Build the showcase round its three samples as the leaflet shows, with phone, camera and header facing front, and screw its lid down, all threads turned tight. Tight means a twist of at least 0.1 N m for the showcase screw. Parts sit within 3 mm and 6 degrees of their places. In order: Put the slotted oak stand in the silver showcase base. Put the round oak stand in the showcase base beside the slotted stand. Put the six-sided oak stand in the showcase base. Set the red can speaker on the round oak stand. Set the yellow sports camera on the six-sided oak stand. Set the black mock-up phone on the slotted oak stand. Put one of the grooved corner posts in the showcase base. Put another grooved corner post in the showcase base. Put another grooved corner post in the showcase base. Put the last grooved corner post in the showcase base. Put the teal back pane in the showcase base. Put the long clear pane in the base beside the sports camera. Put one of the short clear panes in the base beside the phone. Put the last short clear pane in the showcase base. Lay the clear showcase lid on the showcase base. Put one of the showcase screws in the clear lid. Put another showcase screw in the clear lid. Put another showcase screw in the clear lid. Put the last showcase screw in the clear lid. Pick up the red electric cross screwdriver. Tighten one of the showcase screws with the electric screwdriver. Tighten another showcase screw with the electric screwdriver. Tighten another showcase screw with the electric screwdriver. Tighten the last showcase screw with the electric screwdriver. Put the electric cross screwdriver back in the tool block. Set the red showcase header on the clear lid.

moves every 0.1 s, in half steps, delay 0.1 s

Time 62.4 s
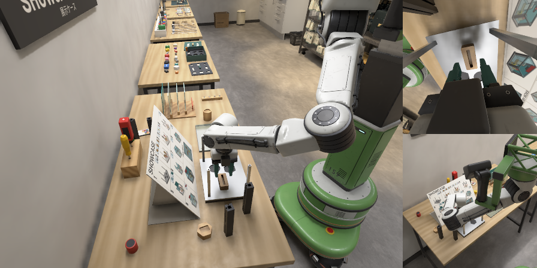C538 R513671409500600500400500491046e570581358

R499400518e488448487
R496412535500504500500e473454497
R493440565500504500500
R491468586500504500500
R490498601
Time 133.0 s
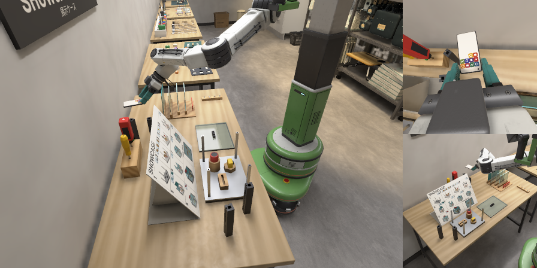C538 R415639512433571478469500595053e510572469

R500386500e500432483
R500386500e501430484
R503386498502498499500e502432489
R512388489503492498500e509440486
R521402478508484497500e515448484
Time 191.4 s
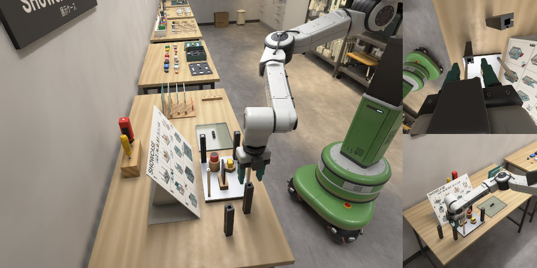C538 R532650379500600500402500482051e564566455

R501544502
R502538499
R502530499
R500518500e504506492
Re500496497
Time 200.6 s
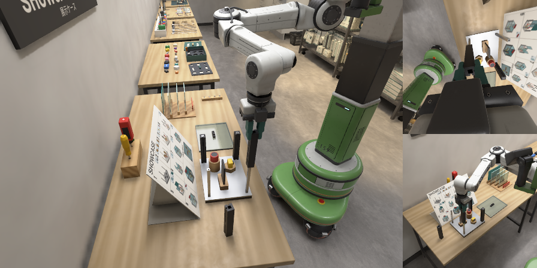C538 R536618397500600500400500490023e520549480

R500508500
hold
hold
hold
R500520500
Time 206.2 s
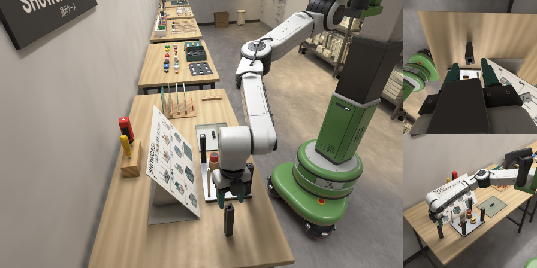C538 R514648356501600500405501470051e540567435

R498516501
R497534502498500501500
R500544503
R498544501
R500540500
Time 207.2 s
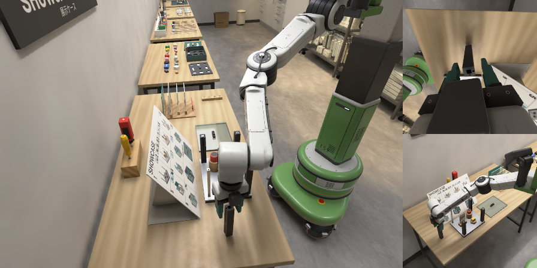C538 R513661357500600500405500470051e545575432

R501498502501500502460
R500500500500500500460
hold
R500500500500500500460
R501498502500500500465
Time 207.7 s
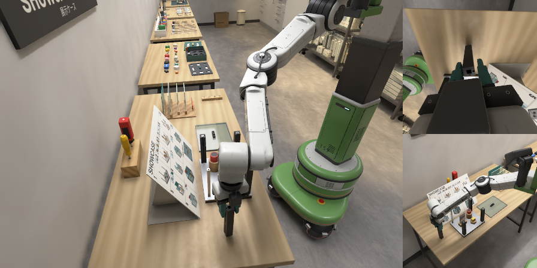C538 R513661357500600500405500470030e545575432

hold
hold
hold
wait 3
R500480500500504500500
R500460500500510500500e479472512
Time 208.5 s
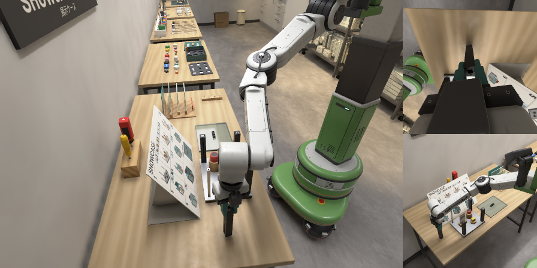C538 R513661357500600500405500470023e545575432

R498448501500520500500
R500446500500530500500
R498448504500536500500
R499450508500538500500
R495454516500538500500
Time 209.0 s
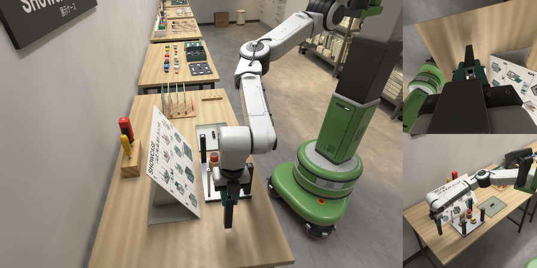C538 R513648357499600500400499494023e539568436

R492458523499536498500
R488462531499536498500e470476537
R486462535500536500500
R487464537500536500500
R486464535500536500500
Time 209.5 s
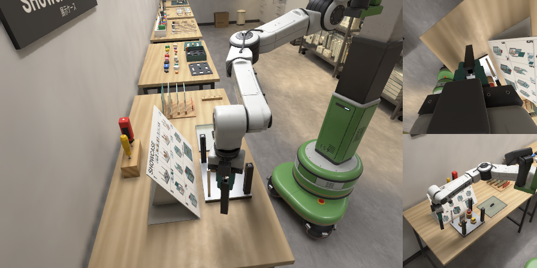C538 R510637365499600500404499527023e532562446

R486464535502538499500
R486464535502538499500
R487464537500536500500e481480541
R484464536500536500500e482478540
R484464536499536498500e484482539
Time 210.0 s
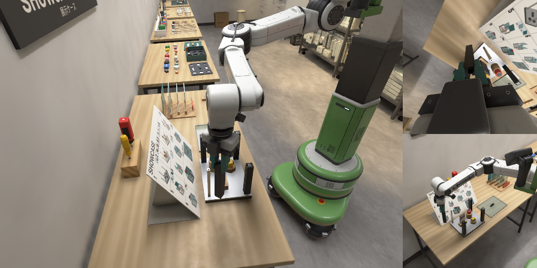C538 R506628374499600500419500558023e526558456

R486464535499536498500e485482538
R487464537500538500500e487480539
R487466537500538500500e487484534
R486464535500536500500e489480533
R486462535500536500500
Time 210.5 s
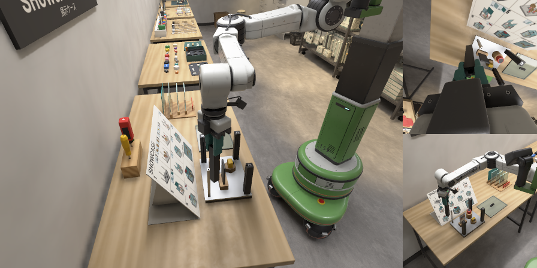C538 R503618384500600499443500582023e522553467

R487466534500536500500
R487470534502536499500
R488482528500536500500
R491496521500536500500
R495512514500530500500
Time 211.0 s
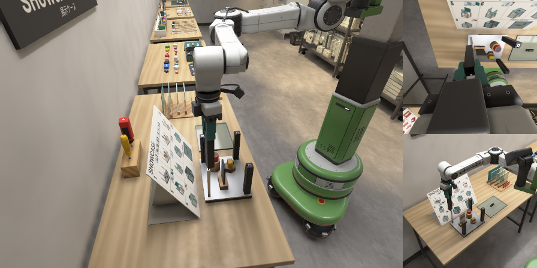C538 R499612392500600499474500597023e520549475

R499520506500524500500
R500516503500516500500
R500508500500508500500
R500502500
Re500496500
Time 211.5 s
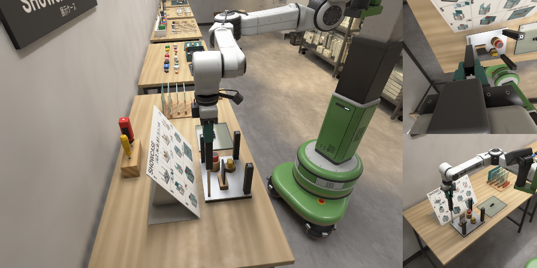C538 R499615393500600500490500599023e520552477

hold
hold
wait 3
R500500500
R497504500499502498500
R496508501
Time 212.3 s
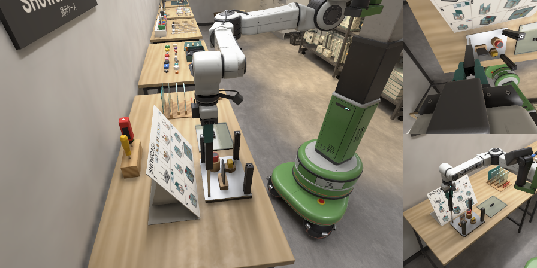C538 R499615393500600500490500599023e520551477

R497508500502500499500
R500508500
R500508500
R500508500
R500508500
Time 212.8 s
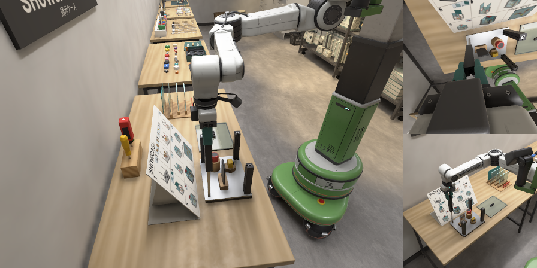C538 R498618393501600500490500600023e520553476

R500508500
R500510500
R501508502
hold
hold
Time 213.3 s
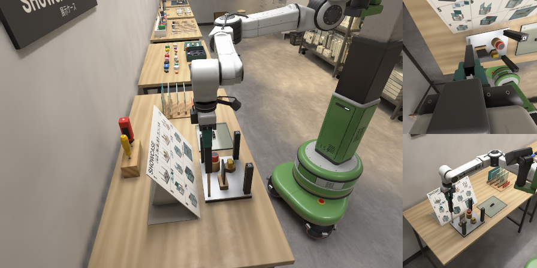C538 R498620393501600500490500600023e521554476

R502498499
hold
R502508499
R500528500499500498500e501508502
R500546500
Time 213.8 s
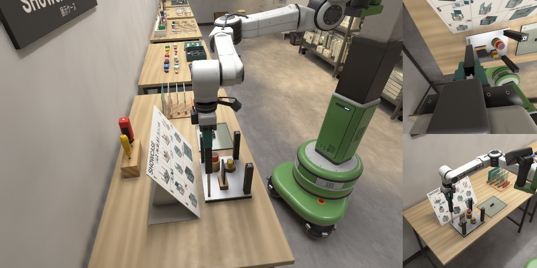C538 R498621393500600500490500600023e521555476

R500552500
R502556499
R502558499
R502558499
R500556500e507528493
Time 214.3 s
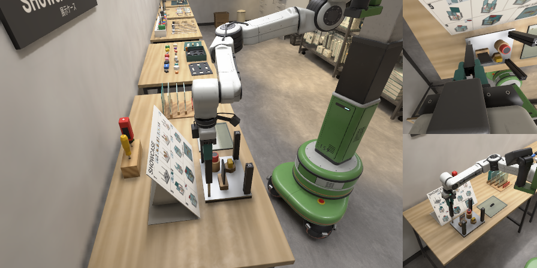C538 R498635393501600500490500600023e522562474

R502556499e508526494
R502558499e510530493
R502552499e510532490
R502542499e508522494
R502530499
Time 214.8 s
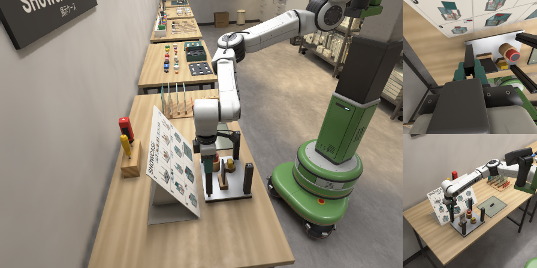C538 R498650393501600500490500600023e524570472

R502522499
R502512499
hold
hold
R500498500
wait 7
R500498500500500500512
hold
hold
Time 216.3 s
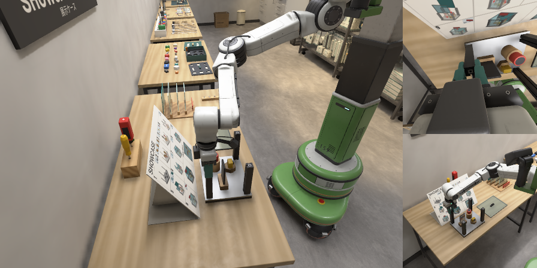C538 R498656393501600500490500600023e525573471

R500500500
hold
hold
hold
hold
R500474500
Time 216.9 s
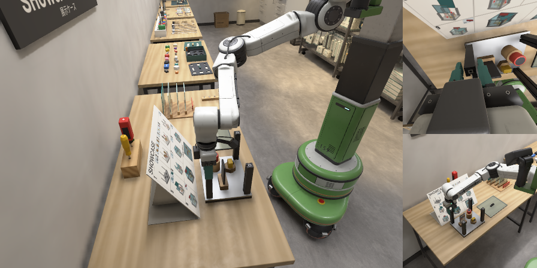C538 R498656393501600500490500600035e525573471

R500450500500498500495
R500436503498492501500
R497442512500484500500
R487460534500478500500e486470532
R478482558500476500500e488478555
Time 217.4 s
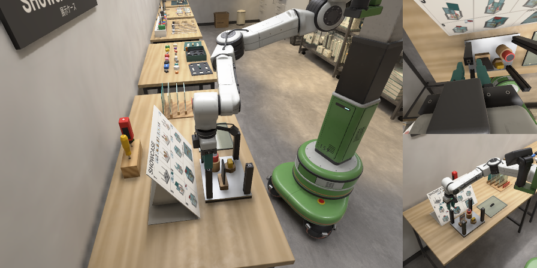C538 R497643395501600500482500598030e523567475

R469496584500470500500e490490571
R464500600500466500500e493492582
R460500605500464500500e498492586
R460500608500464500500e501490583
R460500608502464499500e506488580
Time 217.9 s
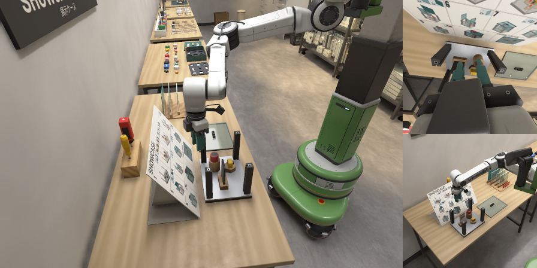C538 R488642419500600500454500589030e521563494

R462500607502464499500e509486577
R460500605500462500500e512486575
R460500605500462500500e515492568
R459498607500464500500e516490563
R460500605500464500500e518490559
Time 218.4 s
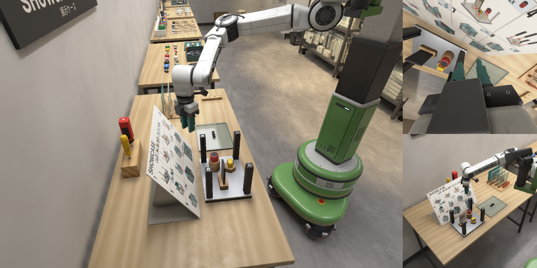C538 R478642447500600500427500568030e524560514

R460500605500464500500e517488554
R460500605501464502500e519492550
R460500608501462502500e520496548
R460498608500462500500e517492540
R460500605500464500500e513494532
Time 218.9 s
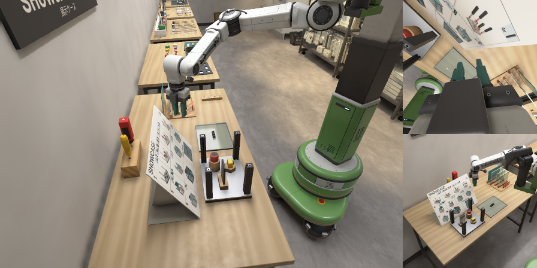C538 R467642476500600500409500540030e529558529

R459498604500464500500e516496528
R460500605500462500500e514500522
R460500605500462500500e508502514
R461500603501464502500e507504510
R465500595501466502500e502506503
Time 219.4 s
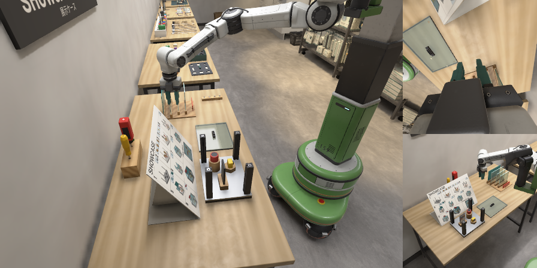C538 R457643504500600500400500508030e532558536

R472498574501474502500
R480500551500482500500
R490500524
R497500507
hold
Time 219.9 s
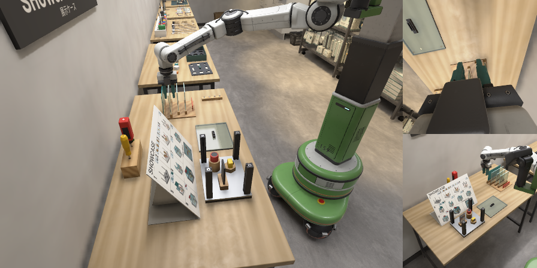C538 R451643519500600499400500491030e532559535

hold
hold
hold
R500498500
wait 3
B500498500
B499491500
R500500500 B498482500
R498500501500498500500 B497473500
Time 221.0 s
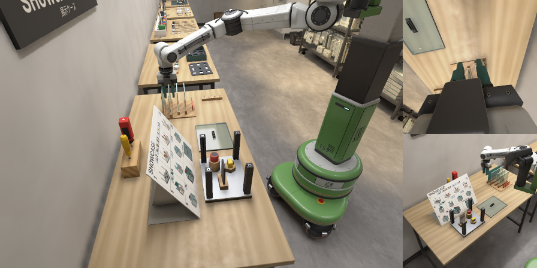C538 R451643520500600500400500491030e532559537

R500500500 B496465500
R500500500500500500500 B495459500
B495455500
B495452500
B495452500
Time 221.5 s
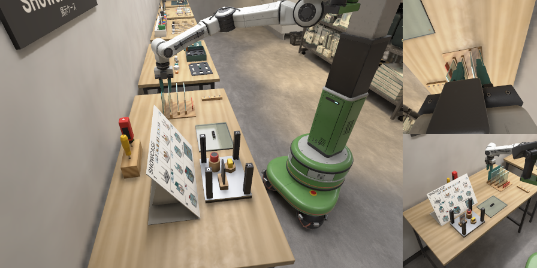C538 R444643539500600500400500490030e525559555

B495454500
R502498499 B495459500
B496465500
B497472499
B498480500
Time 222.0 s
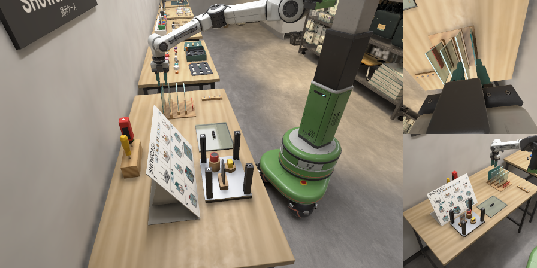C538 R436643561500600500400500490030e517559577

B499489500
hold
hold
hold
hold
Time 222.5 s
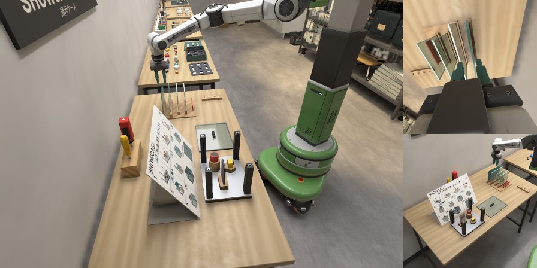C538 R434643566500600500400500490030e515559583

R498510501
R497520502
R494524502
R494518502
R497512500
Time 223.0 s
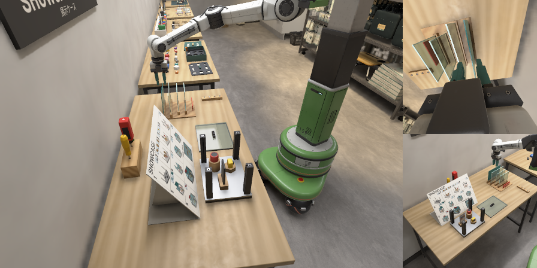C538 R433646567500600500400500490030e514562581

hold
hold
hold
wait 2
R500514503500498500500
R498530504
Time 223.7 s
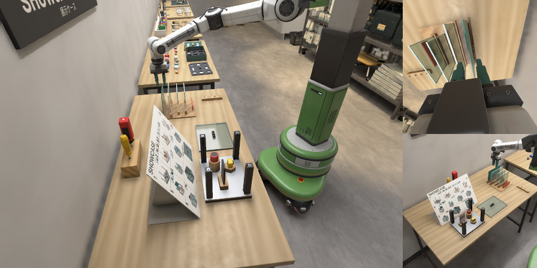C538 R433648567500600500400500490030e514563580

R498540504
R498538504
R500534503
R500528500
R500514500
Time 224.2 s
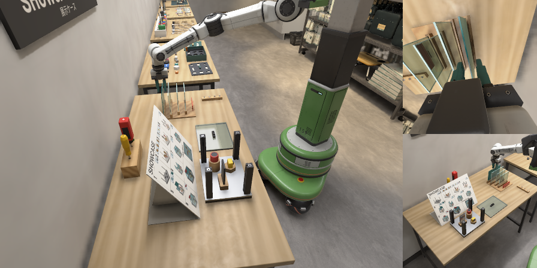C538 R432658568500600500401500490030e513569575

R500504500
hold
R502500499500500500469
hold
hold
hold
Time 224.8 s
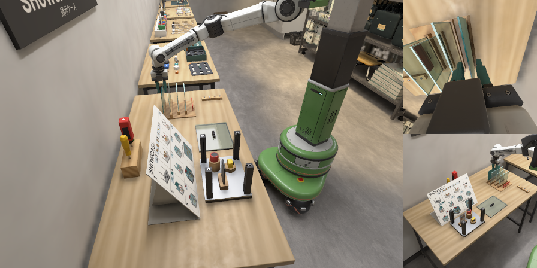C538 R432659568500600500401500490030e513571574

hold
hold
hold
hold
hold
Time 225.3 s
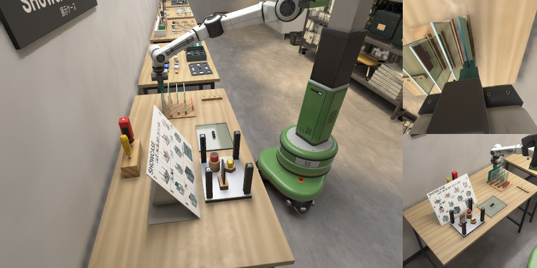C538 R432659568499600500401499490002e513571574

hold
R501476502
R501448502e499462523
R501418502e498444531
R500402500e503438535
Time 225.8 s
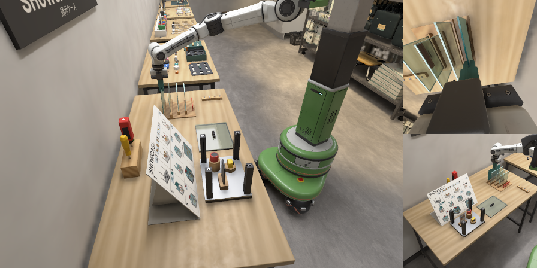C538 R432654568499600500401499490002e513567576

R499392498e506436533
R500390497e504438526
R507392485e504440522
R513400471e507440520
R524420448e506446515
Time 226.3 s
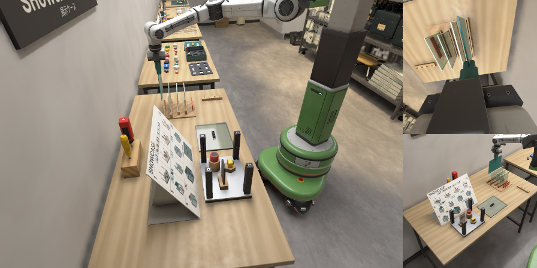C538 R432627566500600500401500490002e515551585

R534442424e503458508
R539466407e500470500
R543486402
R544492401
R543496399e489494481
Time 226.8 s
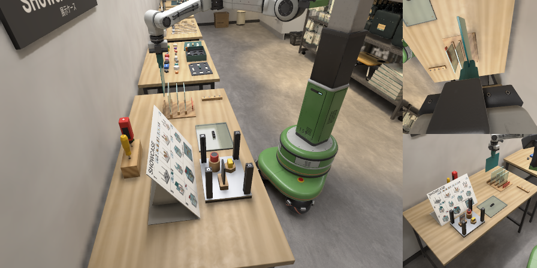C538 R441613546500600500401500490002e516540586

R543496399e486488473
R543496399e482492469
R544496401e483492466
R543496399
R545496398
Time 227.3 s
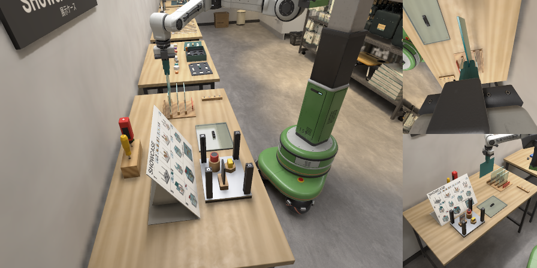C538 R452612520500600500401500490002e512538580

R543494399e478494449
R544496401
R544496401
R543496399e479500434
R543494399e480500428
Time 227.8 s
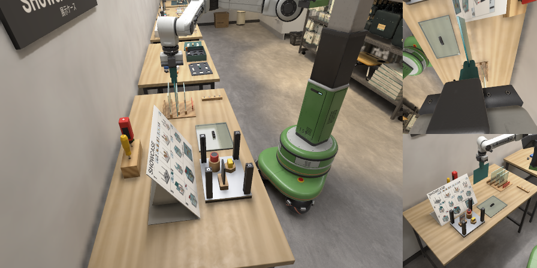C538 R464611493500600500401500490002e507538566

R543494399e483498426
R544496401499500498500e485500422
R544496401e488502419
R544496401e492506417
R543496399e497502414
